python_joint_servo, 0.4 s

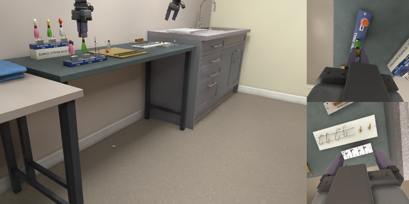R joints 35 92 -99 119 -6 -27 93, 256 -451 1043, 34 0 -94, 0 -100 0, 94. L joints -5 83 -58 104 -29 -19 -167, 176 489 969, -1 0 -100, 99 12 -1, 16. Torso joints 720. Base. Camera -908 1319 1099, 56 -75 -35, -80 -60 3
right.servo_j([0.608, 1.608, -1.729, 2.077, -0.112, -0.467, 1.619])
right.gripper.move(0.094)
left.servo_j([-0.089, 1.457, -1.007, 1.820, -0.508, -0.338, -2.910])
left.gripper.move(0.016)
torso.move(0.720)
base.move(0.000, 0.000, 0.000)

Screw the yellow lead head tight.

left.servo_j([-0.090, 1.459, -1.006, 1.823, -0.508, -0.339, -2.908])
left.gripper.move(0.027)
